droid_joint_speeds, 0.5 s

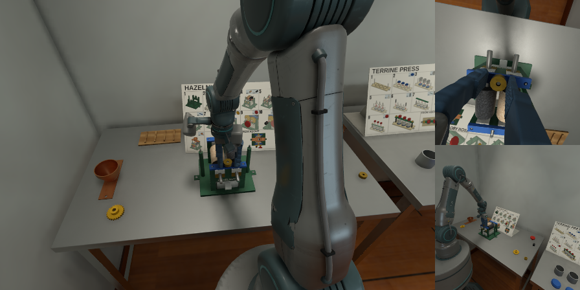R joints -12 18 124 0 38 20, 447 91 154, 0 0 -100, 13 99 0, 38. Torso joints 192. Base. Camera -80 147 713, 74 -6 -67, -9 -100 -2

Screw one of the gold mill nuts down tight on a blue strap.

[0.03, -0.06, 0.11, 0.01, -0.04, -2.24, 0.58, 0.000, 0.000, 0.000, 0.000]
